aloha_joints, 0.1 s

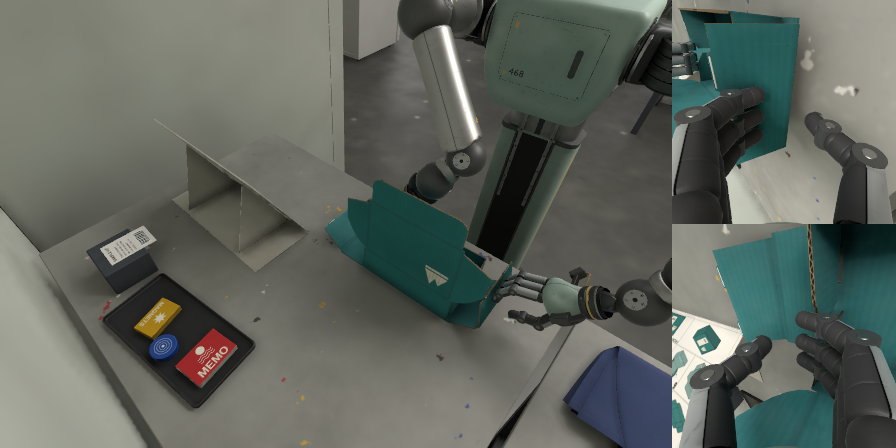R joints 111 -7 -141 91 -70 16 90, 527 -160 888, 8 -54 -84, 7 84 -54, 22, tips 0 -21 145, 23 20 147, 0 19 146, -23 19 147. L joints 88 61 -116 99 -28 29 45, 522 194 877, 7 -74 -67, 2 67 -74, 40, tips 0 30 145, 23 -27 146, 0 -28 147, -23 -28 146. Torso joints 736. Base. Camera 1096 234 1583, -52 -48 -71, -66 75 -3
[1.528, 1.073, -2.018, 1.724, -0.494, 0.513, 0.782, 0.31, 0.000, 0.030, 0.145, 0.023, -0.027, 0.146, 0.000, -0.028, 0.147, -0.023, -0.028, 0.146, 1.930, -0.126, -2.466, 1.594, -1.229, 0.282, 1.573, 0.17, 0.000, -0.021, 0.145, 0.023, 0.020, 0.147, 0.000, 0.019, 0.146, -0.023, 0.019, 0.147, 0.736, 0.000, 0.000, 0.000]

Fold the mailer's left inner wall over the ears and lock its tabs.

[1.529, 1.044, -1.983, 1.770, -0.501, 0.460, 0.840, 0.31, 0.000, 0.030, 0.145, 0.023, -0.028, 0.146, 0.000, -0.028, 0.147, -0.023, -0.029, 0.146, 1.911, -0.141, -2.478, 1.580, -1.230, 0.284, 1.570, 0.18, 0.000, -0.021, 0.145, 0.023, 0.029, 0.149, 0.000, 0.018, 0.146, -0.023, 0.029, 0.148, 0.736, 0.000, 0.000, 0.000]
